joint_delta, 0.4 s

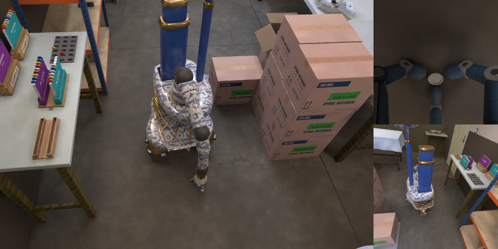R joints -6 115 2 58 -18 7 -37, 418 46 -1, -1 0 -100, 50 87 -1, 32, tips 0 -24 133, 21 12 132, -20 12 132. Torso joints 184. Base. Camera 1199 -393 1915, -55 21 -80, 29 96 6

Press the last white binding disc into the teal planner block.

R501505501492497503496497t500504500i498499501m502499501 B500500500
